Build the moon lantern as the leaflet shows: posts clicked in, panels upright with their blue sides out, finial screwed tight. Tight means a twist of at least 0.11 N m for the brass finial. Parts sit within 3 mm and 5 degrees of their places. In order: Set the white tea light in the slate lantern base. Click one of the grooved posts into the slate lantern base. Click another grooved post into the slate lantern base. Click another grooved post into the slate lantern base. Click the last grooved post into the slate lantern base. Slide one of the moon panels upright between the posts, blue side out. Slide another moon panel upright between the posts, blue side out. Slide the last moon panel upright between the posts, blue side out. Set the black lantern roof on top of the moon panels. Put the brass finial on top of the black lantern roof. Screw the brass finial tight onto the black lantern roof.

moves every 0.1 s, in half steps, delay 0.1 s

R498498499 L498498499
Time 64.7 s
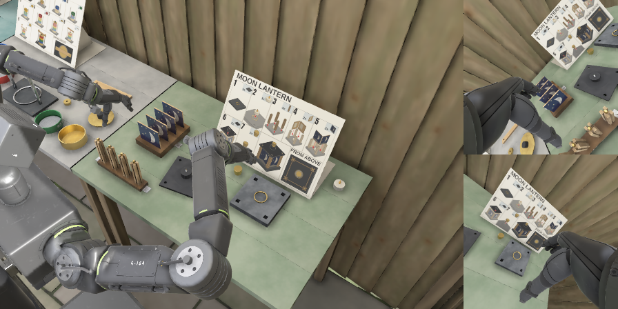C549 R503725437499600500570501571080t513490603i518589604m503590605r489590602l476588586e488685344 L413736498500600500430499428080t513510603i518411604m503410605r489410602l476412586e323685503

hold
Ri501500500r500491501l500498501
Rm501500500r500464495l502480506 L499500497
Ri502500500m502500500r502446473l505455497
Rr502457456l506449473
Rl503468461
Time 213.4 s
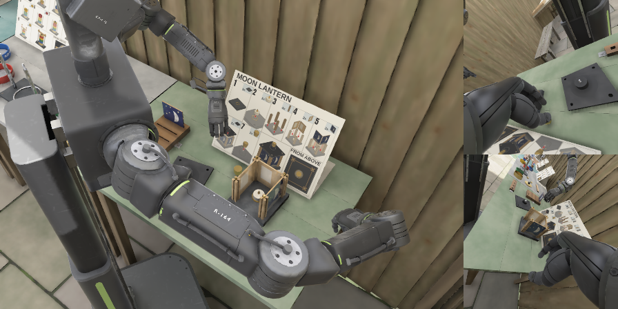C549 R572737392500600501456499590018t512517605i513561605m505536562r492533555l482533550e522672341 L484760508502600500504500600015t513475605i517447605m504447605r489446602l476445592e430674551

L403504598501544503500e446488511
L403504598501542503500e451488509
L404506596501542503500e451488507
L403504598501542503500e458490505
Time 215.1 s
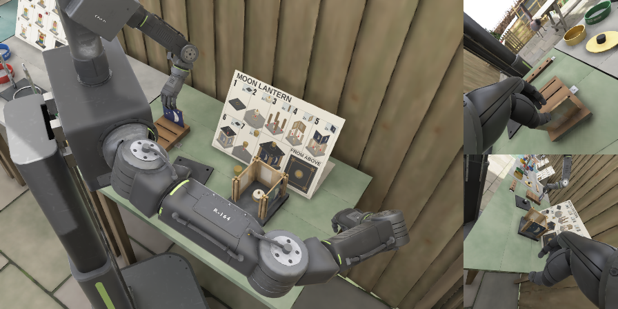C549 R572737392500600501456499590018t512517605i513561605m505536562r492533555l482533550e522672341 L447768547500600500559500581015t513475605i517447605m504447605r489446602l476445592e413672553

hold
hold
L501500498
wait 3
L501512498
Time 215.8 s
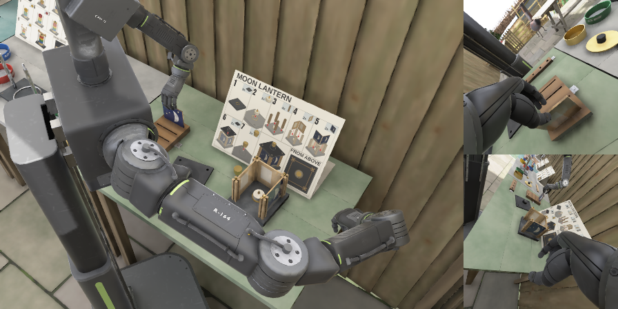C549 R572737392500600501456499590018t512517605i513561605m505536562r492533555l482533550e522672341 L448768547500600500559500581015t513475605i517447605m504447605r489446602l476445592e413672553

L503526499499498502500
L503534499
L501532498
L499520497
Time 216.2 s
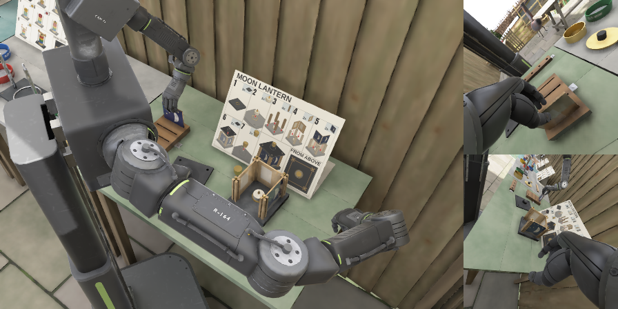C549 R572737392500600500456499590018t512517605i513561605m505536562r492533555l482533550e522672341 L448773547499600499558501581015t513475605i517447605m504447605r489446602l476445592e416676552

hold
L498502499
Lt500497500i500503500m500502500r500503500l500504500
Lt500495500i500505500m500504500r500505500l500506500
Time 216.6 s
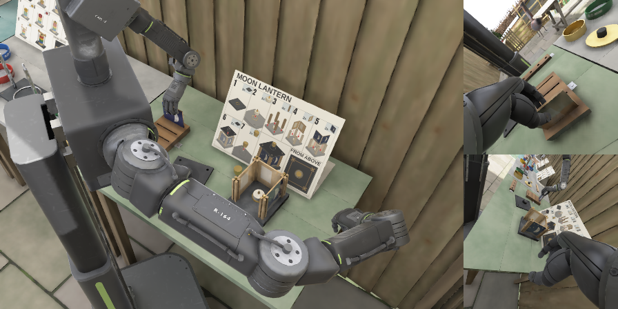C549 R572737392500600501456499590018t512517605i513561605m505536562r492533555l482533550e522672341 L448775547499600500558501581014t513474605i517447605m504447605r489447602l476446592e417676552

Lt500495500i500505500l501506500
Lt500495500i500505500m499504500r500505500l501506500
Lt500495500i500505500m499504500r500505500l500506500
Lt500495500i500506500m500504500r500505500
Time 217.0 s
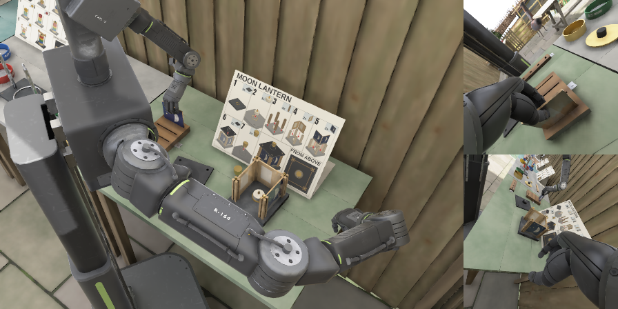C549 R572737392500600501456499590018t512517605i513561605m505536562r492533555l482533550e522672341 L448775547499600500558501581002t513468605i518454606m503453605r489454602l477455592e417676552

Lt500498500m500505500r500505500
Lt500497499i500503499m500501500r501501500
L498496499t500491497i500504498m500500499r501502499l501502499
L498480499t501484494i500506497m500501499r501502499
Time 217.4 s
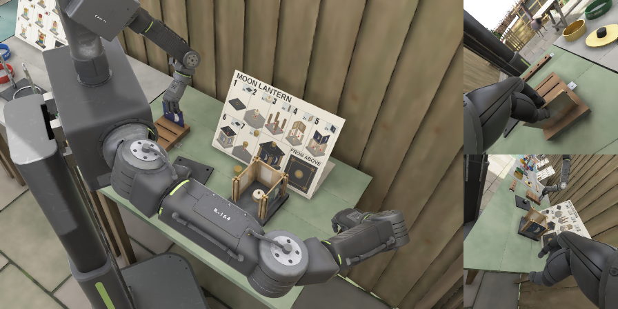C549 R572737392500600501456499590018t512517605i513561605m505536562r492533555l482533550e522672341 L448774547499600500558501581001t513469605i518455606m503455605r490456603l477456592e417676552

L501460496t502482493i499508497m501503499
L514438477501504498500m500503498l500501500
L528426455501508498500e491466508
L545420431498512499500i499509496e506468506
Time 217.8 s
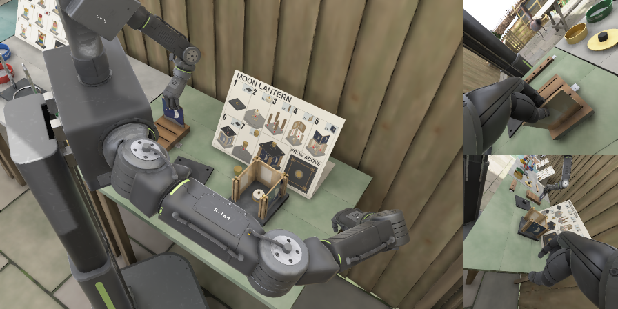C549 R572737392500600500456499590018t512517605i513561605m505536562r492533555l482533550e522672341 L450766544500600500560500580000t513466604i517454606m503455604r490456602l477457592e413672553

L556420416498514499500t501485494i500511495e528470505
L561420407496516499500m501503499l500501500e541472503
L564420404496516499500e556464502
L563420401496516499500e566464499
